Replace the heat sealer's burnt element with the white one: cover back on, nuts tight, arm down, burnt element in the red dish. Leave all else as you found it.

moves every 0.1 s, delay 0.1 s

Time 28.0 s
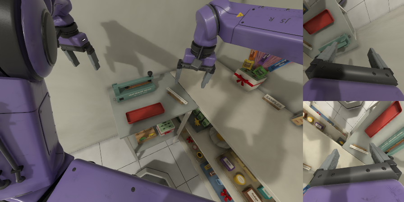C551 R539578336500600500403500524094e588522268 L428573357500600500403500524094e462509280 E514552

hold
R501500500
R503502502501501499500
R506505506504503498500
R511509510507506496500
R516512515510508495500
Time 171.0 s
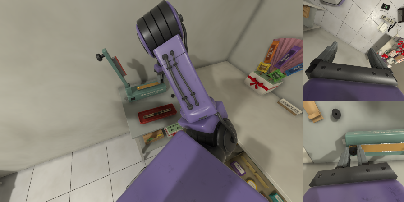C551 R516626392500600500408500461024e504526322 L357572233500600500430500429094e440509224 E455552

R500500500500581500500
R500500500500581500500
R500500500500582500500e486512498
R500500500500582500500
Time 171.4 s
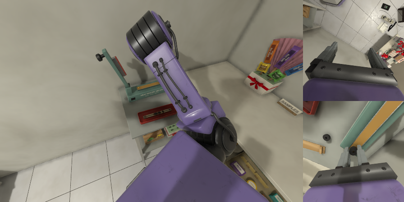C551 R516626392500600500411500546024e499530321 L357572233500600500430500429094e440509224 E455552

R500500500500582500500
R500500500500581500500e489510498
R500500500500581500500
R500500500500582500500
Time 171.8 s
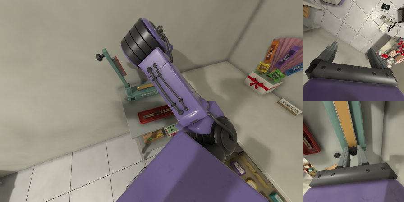C551 R516626392500600500479500598024e495533321 L357572233500600500430500429094e440509224 E455552

R500500500500578500500e491509498
R500500500500557500500
R500500500500533500500
hold
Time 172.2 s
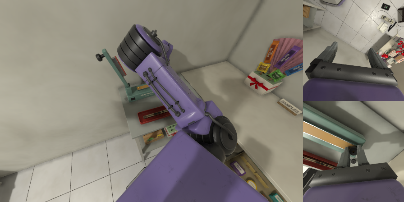C551 R516626392500600500557500582024e492536320 L357572233500600500430500429094e440509224 E455552

hold
hold
hold
R500500500500478500510
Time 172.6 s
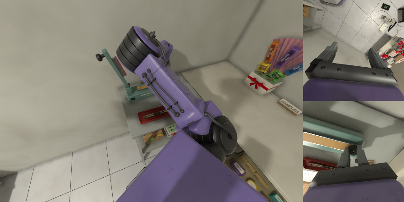C551 R516626392500600500567500574024e492536320 L357572233500600500430500429094e440509224 E455552

R500500500500455500507
R500500500500436500500e506494501
R501500500500428500500
R500500500500425500500e506494501
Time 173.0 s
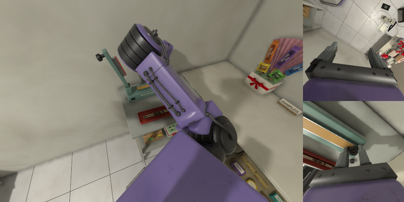C551 R516626392500600500536500593031e493535321 L357572233500600500430500429094e440509224 E455552

R500500500500424500500
R500500500500424500500
R500499500500424500500e510491502
R500499500500424500500
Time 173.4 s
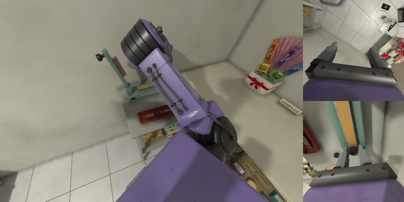C551 R516626393500600500457500590031e496532321 L357572233500600500430500429094e440509224 E455552

R500499500500424500500e510492502
R500500500500424500500
R500500500500424500500
R500500500500424500500e515490503
